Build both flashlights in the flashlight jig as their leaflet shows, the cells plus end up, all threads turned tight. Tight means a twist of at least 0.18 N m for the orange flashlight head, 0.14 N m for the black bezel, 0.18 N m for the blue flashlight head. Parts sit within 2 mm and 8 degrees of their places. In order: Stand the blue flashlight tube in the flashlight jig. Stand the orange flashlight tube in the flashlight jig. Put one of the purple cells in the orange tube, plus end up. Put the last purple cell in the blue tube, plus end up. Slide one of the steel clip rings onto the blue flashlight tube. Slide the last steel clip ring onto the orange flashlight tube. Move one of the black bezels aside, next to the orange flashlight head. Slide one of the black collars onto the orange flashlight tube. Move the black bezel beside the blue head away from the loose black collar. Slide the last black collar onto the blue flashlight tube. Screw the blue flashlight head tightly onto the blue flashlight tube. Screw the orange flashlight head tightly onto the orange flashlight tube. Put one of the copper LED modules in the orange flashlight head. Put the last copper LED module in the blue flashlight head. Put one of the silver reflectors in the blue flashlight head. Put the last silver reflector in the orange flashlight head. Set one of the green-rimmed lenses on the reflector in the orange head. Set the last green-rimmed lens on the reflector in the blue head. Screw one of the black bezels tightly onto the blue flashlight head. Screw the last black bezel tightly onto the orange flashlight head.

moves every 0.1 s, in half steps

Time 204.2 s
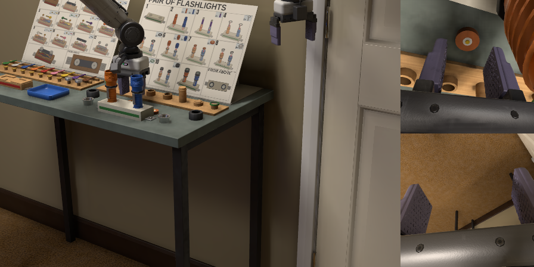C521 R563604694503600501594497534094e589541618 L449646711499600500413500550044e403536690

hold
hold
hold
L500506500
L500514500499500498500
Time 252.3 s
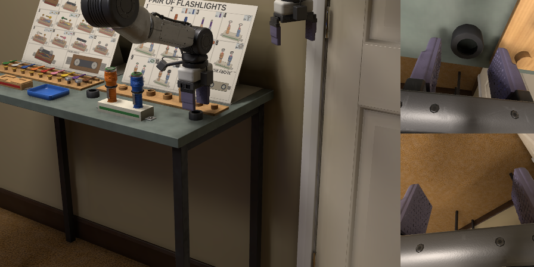C521 R563604694503600501594497534094e589541618 L496644677500600500557500582055e449564619

L498522501502500499500
L498528501
L500528500
L501524502
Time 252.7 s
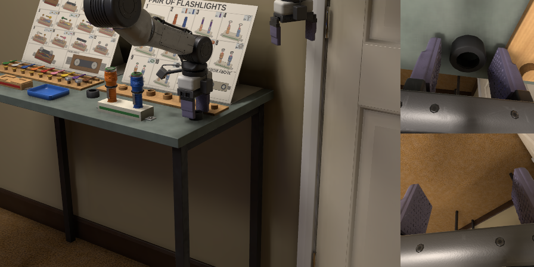C521 R563604694503600501594497534094e589541618 L495650677500600500557500582055e450564620

L501518502
hold
L500502500
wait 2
L499500498500500500460
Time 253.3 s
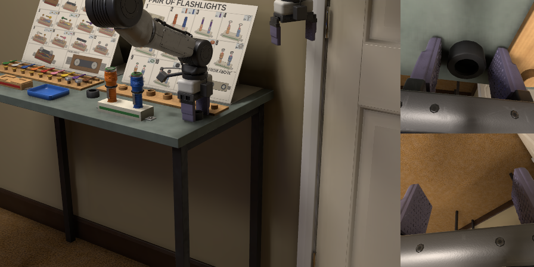C521 R563604694503600501594497534094e589541618 L495652677500600501557500582055e451565621

L499500498500500500460
L500500500500500500460
hold
hold
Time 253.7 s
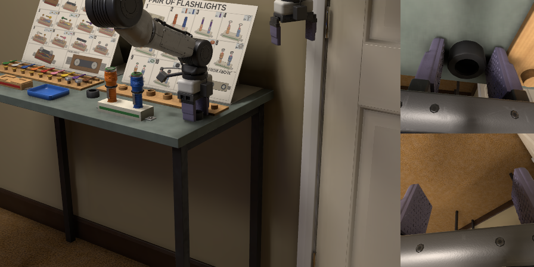C521 R563604694503600501594497534094e589541618 L495652677500600501557500582045e451565621

L500500500500500500460
L500500500500500500460
hold
L500494500
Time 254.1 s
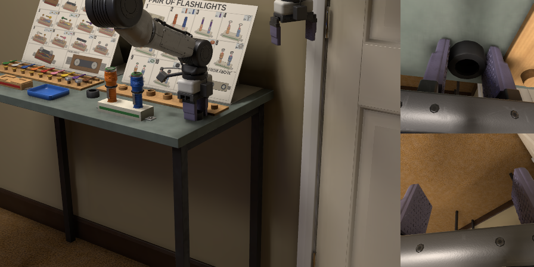C521 R563604694503600501594497534094e589541618 L495652677500600501557500582039e451565621

L500480500
L496464499500488500500
L490450501502470499500
L482440502504450499500e504488453
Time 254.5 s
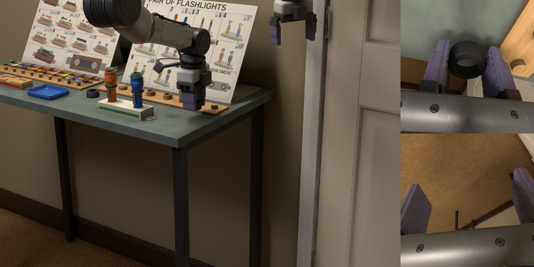C521 R563604694503600501594497534094e589541618 L494643677501600501544499590039e451564617

L468434504506430498500e512482444
L456434506506418498500e521478441
L447438506506416498500e528476443
L442444508506416498500e534478447
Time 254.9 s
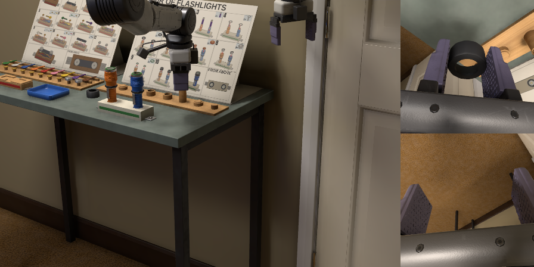C521 R563604694503600501594497534094e589541618 L484629678500600506486494599039e454559604

L438450509507414496500e538478454
L433454508506414494500e541478462
L429458508506414494500e545480471
L429466508506416494500e551484482
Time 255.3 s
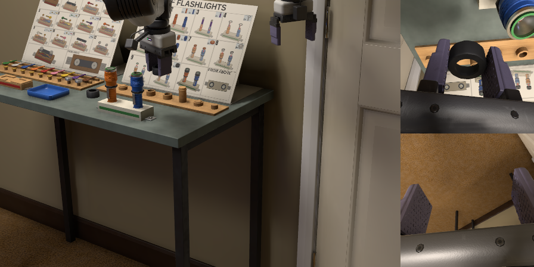C521 R563604694503600501594497534094e589541618 L469619680500599511429493570039e463555596

L432474509508416491500e555486493
L440482508507418489500e558490505
L450494507505420490500e563492514
L466504504506434492500e556494518
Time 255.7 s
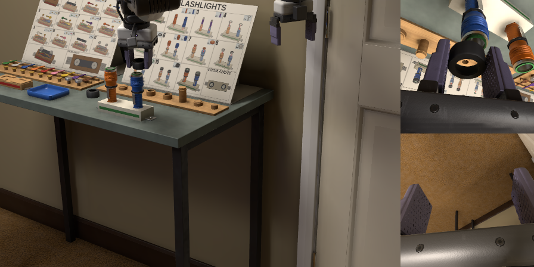C521 R563604694503600501594497534094e589541618 L457616681500599516401497517039e475552596

L482508503505454494500e540496515
L494508500501474497500
hold
L500502500500498500500
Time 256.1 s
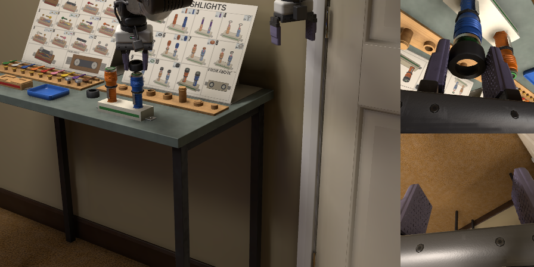C521 R563604694503600501594497534094e589541618 L456617681499599517400499500039e481552599

hold
hold
L501502502
L500506500
L500510500
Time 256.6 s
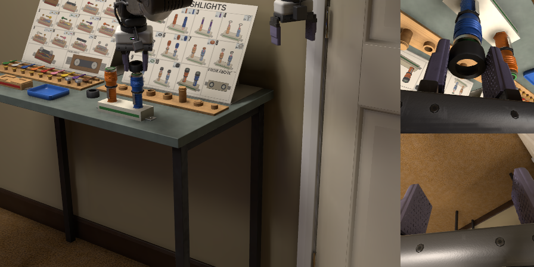C521 R563604694503600501594497534094e589541618 L456618682499599517400499500039e481552599

L500512500
L500510500501500497500
L500508500
L499506503500500500500
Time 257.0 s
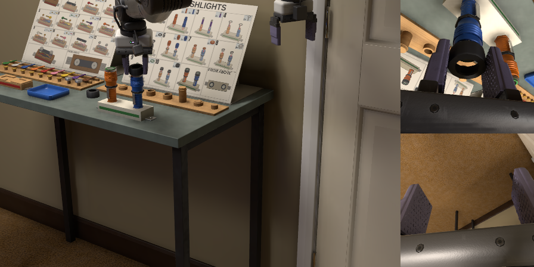C521 R563604694503600501594497534094e589541618 L456620681500598517400500500039e481552599

L499504504
L500504506492500500500
L501504502479500500500
L501504502470500499500e498520540
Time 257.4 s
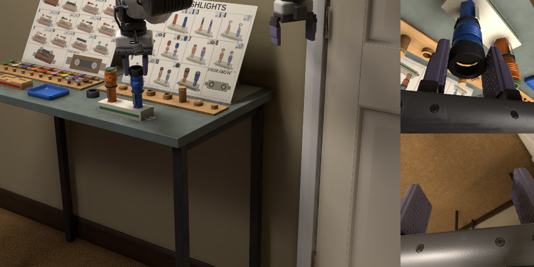C521 R563604694503600501594497534094e589541618 L455621682500599510400500500039e481554603

L501504502468500499500e484522543
L498504501471500501500e478522538
L500504500475500501500
L502502499483500499500
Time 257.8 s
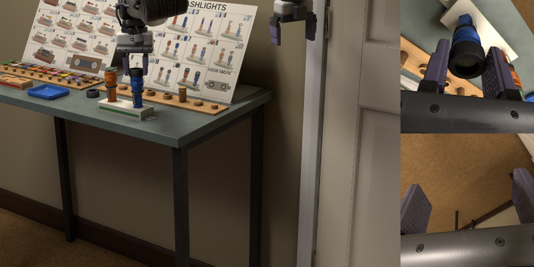C521 R563604694503600501594497534094e589541618 L455622682500599489400500500039e478558611

L501500497
L499502496504500499500
L499504496513500500500
L500504500517500501500
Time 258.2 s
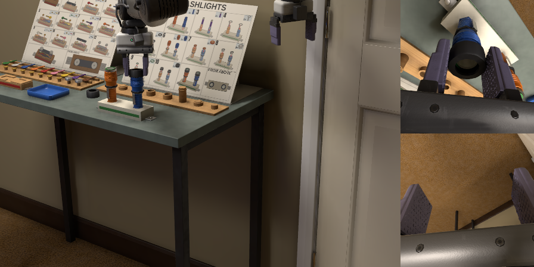C521 R563604694503600501594497534094e589541618 L455623682500599490400500500039e478558610

L500504500519500500500
L501504502515500500500
L500504500
L500504500e492500496
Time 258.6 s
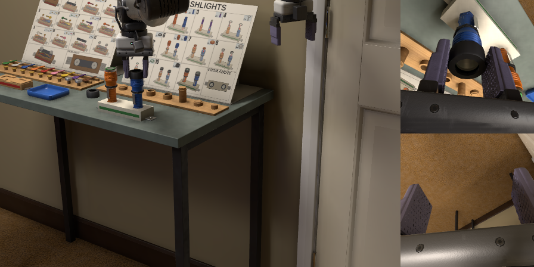C521 R563604694503600501594497534094e589541618 L455624682500600499400500500039e479556607

L500502500
hold
hold
L500502500500544500500e486502496
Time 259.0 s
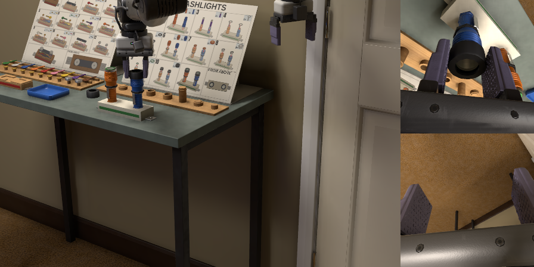C521 R563604694503600501594497534094e589541618 L455624682500600499400500500039e478556607

L500502500500588500500
L500502500500606500500
L498502501500608500500e388510483
L500502500500606500500
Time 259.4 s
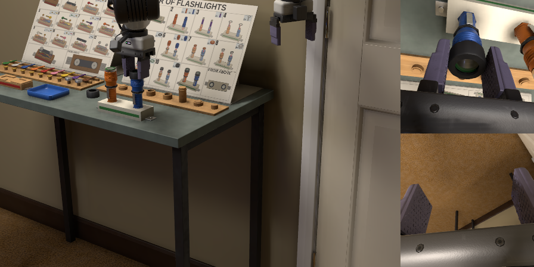C521 R563604694503600501594497534094e589541618 L455624682499600500425500566039e461558603

L498502501499606498500e385504500
L500502500499606498500
L500502500500608500500
L500502500500606500500e395492527
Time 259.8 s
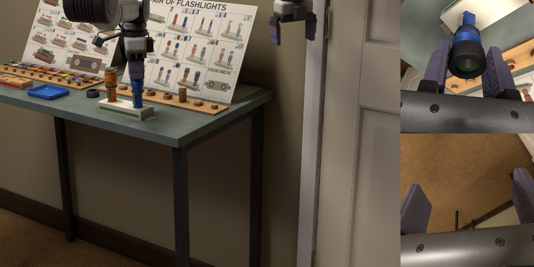C521 R563604694503600501594497534094e589541618 L455624682499600500495500600039e438558605

L500502500500606500500
L498502501500606500500
L500502500497606499500
L500502500497606499500
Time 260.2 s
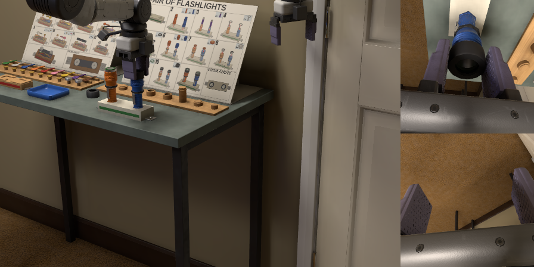C521 R563604694503600501594497534094e589541618 L455624682499600500568500574039e419556613

L500502500500604500500e430482549
L500502500500604500500
L500502500498606501500
L500502500500606500500
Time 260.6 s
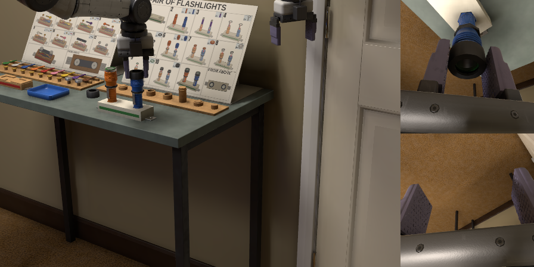C521 R563604694503600501594497534094e589541618 L456624682500600500600500503039e405552623

L499502498500604500500
L500502500500606500500
L500502500498606501500
L500502500500606500500
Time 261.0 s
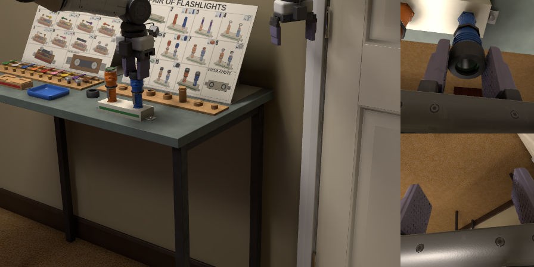C521 R563604694503600501594497534094e589541618 L456624682500600500572500431039e397548634

L499502498500606500500
L500502500500604500500e475482554
L500504500500606500500
L500504500500606500500
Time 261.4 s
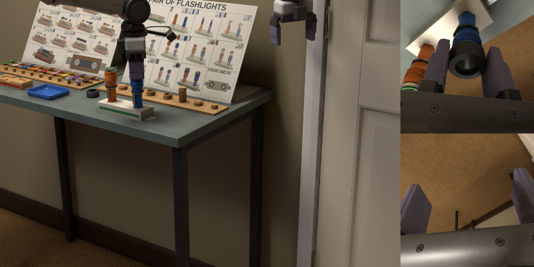C521 R563604694503600501594497534094e589541618 L456624682501600500501500400039e391544645

L500504500500606500500
L500504500500606500500
L500504500500604500500
L500504500500604500500
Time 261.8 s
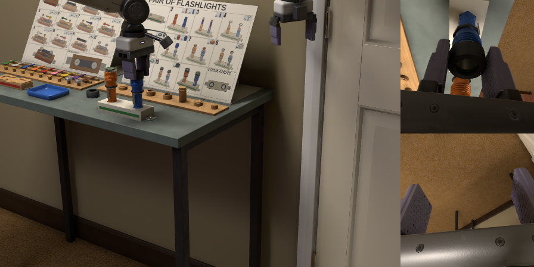C521 R563604694503600501594497534094e589541618 L456624682501600500430500429039e388540655

L500504500500606500500
L500504500500606500500e498476566
L500504500500606500500
L500504500500606500500
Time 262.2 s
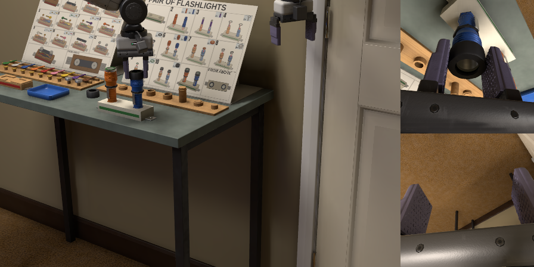C521 R563604694503600501594497534094e589541618 L455624682500600500400500501039e387535668

L500504500501606502500
L500504500501606502500e510482553
L500504500498606501500e512486544
L500504500500606500500
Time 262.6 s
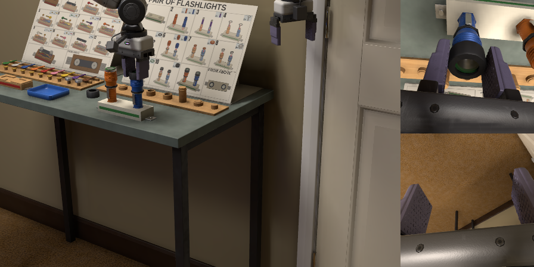C521 R563604694503600501594497534094e589541618 L455624682500600500430500572039e389530680

L501504502500606500500
L503504501500606500500
L503504501500600500500
L500504500500562500500
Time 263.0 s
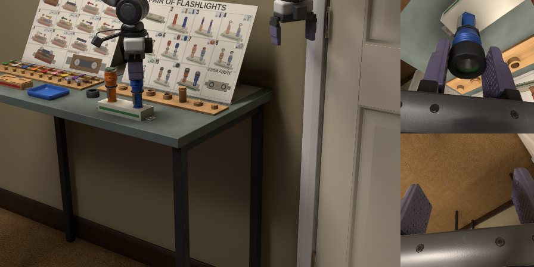C521 R563604694503600501594497534094e589541618 L455624682500600500501500600039e395524695

L500504500498522501500
hold
hold
L500500500500500500500
hold
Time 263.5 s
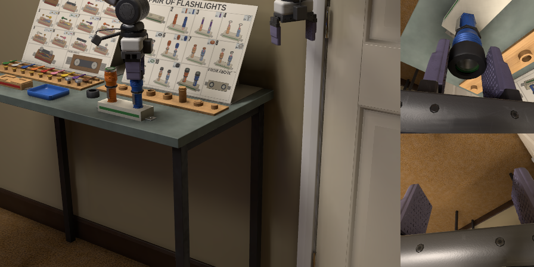C521 R563604694503600501594497534094e589541618 L455624682500600500511500599039e396523698

hold
hold
L500500500500500500510
hold
hold
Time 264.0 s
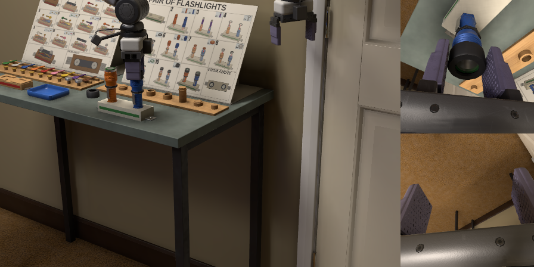C521 R563604694503600501594497534094e589541618 L455624682500600500511500599045e396523698

hold
L502500499500496500500
L502502499500462500500
L504504499500420500500
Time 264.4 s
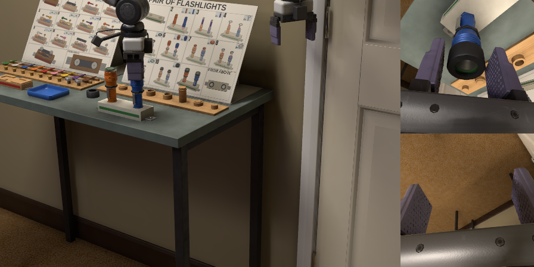C521 R563604694503600501594497534094e589541618 L455624682500600500491500600049e395524695

L501502497500396500500
L501500497500392500500
L499500498500392500500
L500502500500390500500
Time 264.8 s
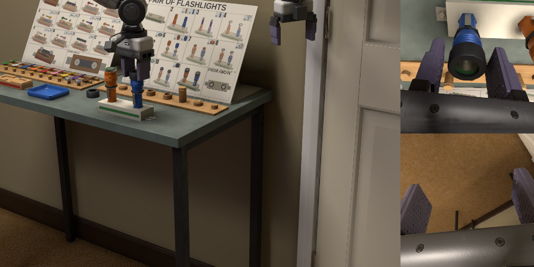C521 R563604694503600501594497534094e589541618 L455624682500600499421501561049e389531679

L500502500501390502500
L502500499501392502500
L502500499502392499500
L500500500502392499500
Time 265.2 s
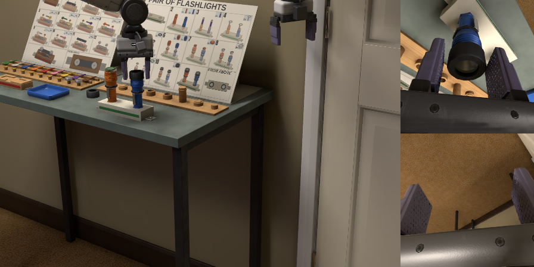C521 R563604694503600501594497534094e589541618 L455625682500600499401500484049e387537665

L500500500500392500500
L503500501500392500500
L502500499501392502500
L500500500501392502500
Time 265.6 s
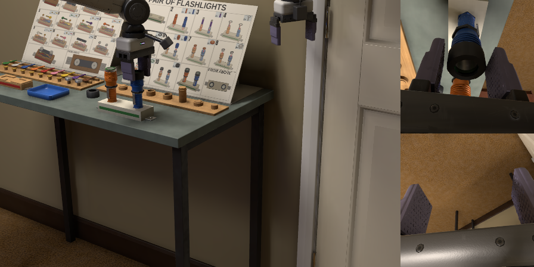C521 R563604694503600501594497534094e589541618 L456624682500600499445499417049e389541652

L501500502502390499500
L500500500502390499500
L500500500500392500500
L501502502500392500500
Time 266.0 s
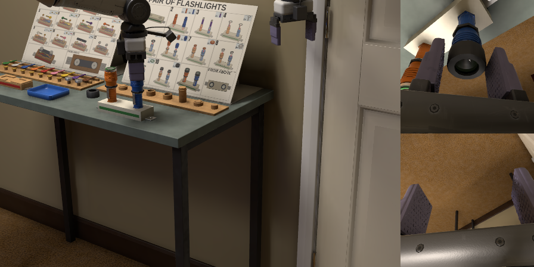C521 R563604694503600501594497534094e589541618 L456624682500600500523500403049e393546640

L501502502501392502500
L502500499501390502500
L500500500500390500500
L498500501500392500500
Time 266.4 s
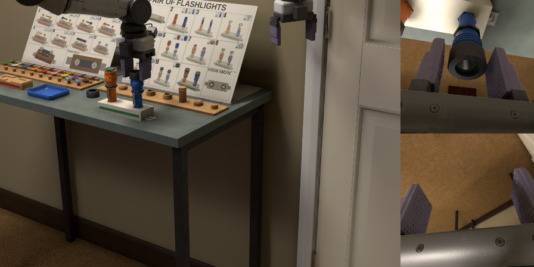C521 R563604694503600501594497534094e589541618 L455625682500600500588500452049e400550629

L500500500500392500500
L502500499503392501500
L500500500501392502500e552516452
L500500500500392500500
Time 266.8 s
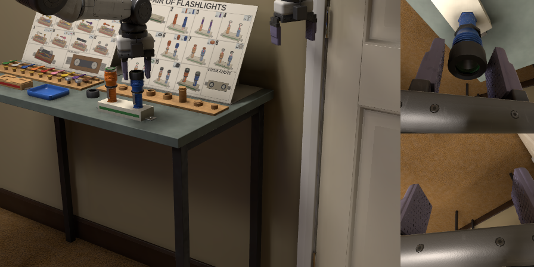C521 R563604694503600501594497534094e589541618 L455624682500600500595500531049e411554618

L498500501500392500500
L499500498500390500500
L500500500501390502500e581514458
L502500499501394502500
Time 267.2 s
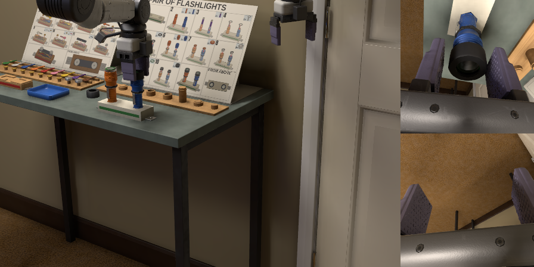C521 R563604694503600501594497534094e589541618 L455624682500600500542500591049e427557609

L500500500501430502500
L499500498500472500500
L498500501
hold
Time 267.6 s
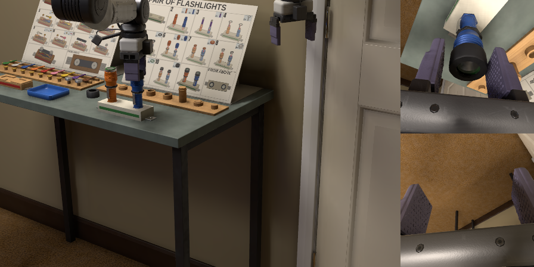C521 R563604694503600501594497534094e589541618 L455625682500600500521500598049e435558605

hold
hold
L501500502500500500460
L503500501500508500460
L503500501500546500460
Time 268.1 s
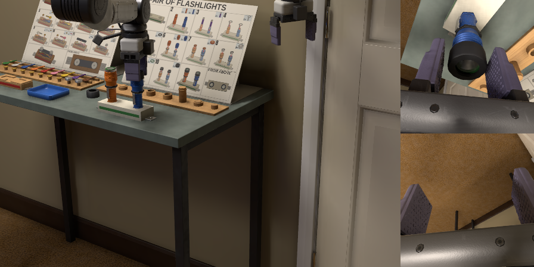C521 R563604694503600501594497534094e589541618 L456625682500600500527500596049e435558606

L500500500500586500500
L496500501500604500500e409486539
L498500501500606500460
L500500500500606500500
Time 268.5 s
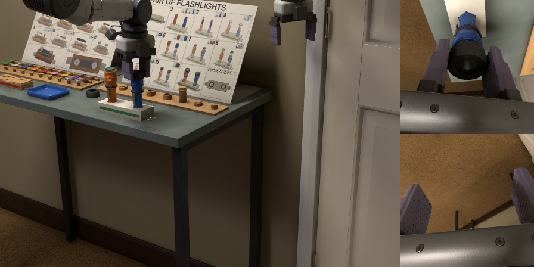C521 R563604694503600501594497534094e589541618 L456625682499600500586501550039e418556613

L500500500499608498500
L500500500499608498500
L500500500500606500500
L500500500500606500500
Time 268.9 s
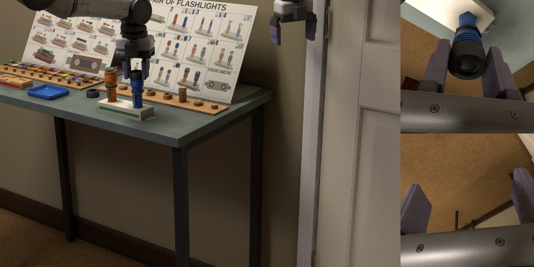C521 R563604694503600501594497534094e589541618 L456625682500600501596501472039e405552623

L501500502498608501500
L500500500498608501500e457482557
L500500500500606500500
L500500500500606500500
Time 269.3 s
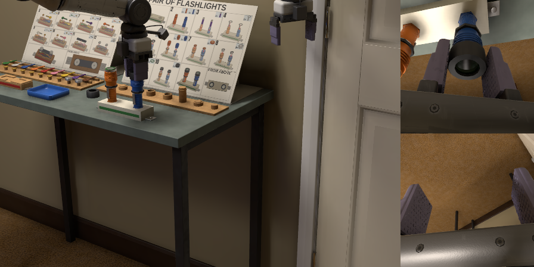C521 R563604694503600501594497534094e589542618 L456625682500600501546501411039e396548635

L500500500498608501500
L500500500498608501500
L500500500500608500500
L500500500500606500500
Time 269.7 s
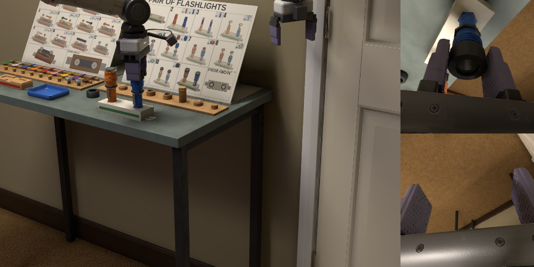C521 R563604694503600501594497534094e589542618 L456625682500600501467501406039e391544646

L500500500498606501500
L500500500498608501500
L500500500500608500500
L500500500500606500500
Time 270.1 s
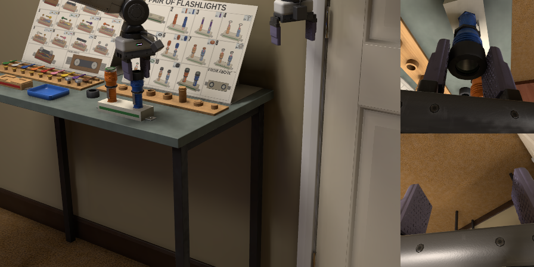C521 R563604694503600501594497534094e589542618 L456625682500600500409500459039e388540657

L500500500498606501500e497476564
L500500500498608501500
L500500500500608500500
L499500498500606500500
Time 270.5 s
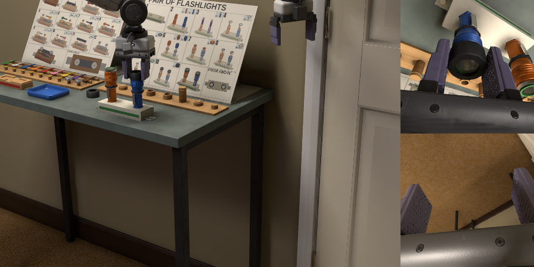C521 R563604694503600501594497534094e589541618 L456625682500600500407500538039e388535670

L500500500500606500500
L500500500500608500500
L500500500500608500500
L500500500500606500500
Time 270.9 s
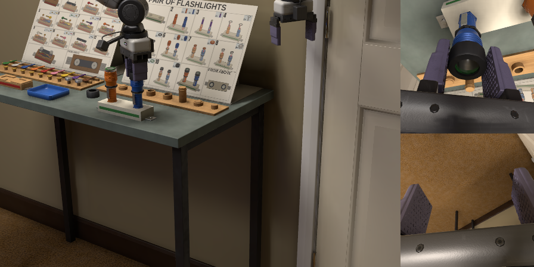C521 R563604694503600501594497534094e589541618 L456625682500600500463500593039e391529685

L498500501500598500500
L498500501500562500500
L498500501501522502500
hold
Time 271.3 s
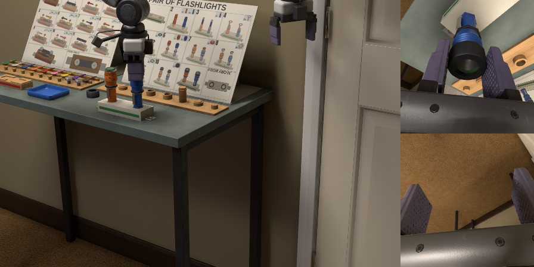C521 R563604694503600501594497534094e589541618 L455625682500600500500500600039e396525695

L500500500500500500500
hold
hold
L500500500500500500510
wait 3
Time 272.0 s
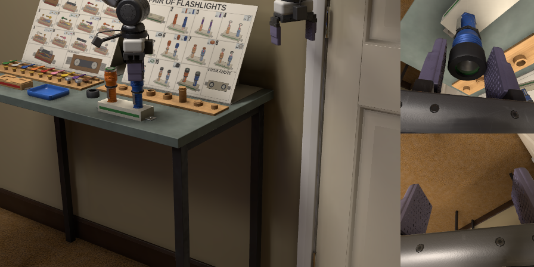C521 R563604694503600501594497534094e589541618 L455625682500600500500500600049e396525695

L500500500500492500500
L502500499500456500500
L502500499500416500500
L499502498500396500500
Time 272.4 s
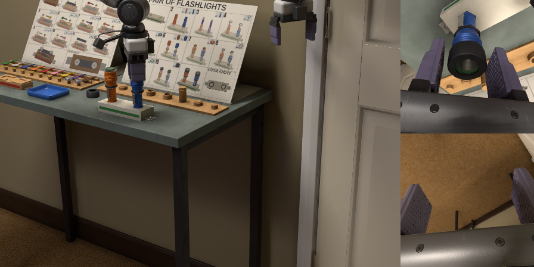C521 R563604694503600501594497534094e589541618 L456625682500600500468500595049e392527689

L500502500500394500500
L500500500500394500500
L500500500500394500500
L500500500502394499500
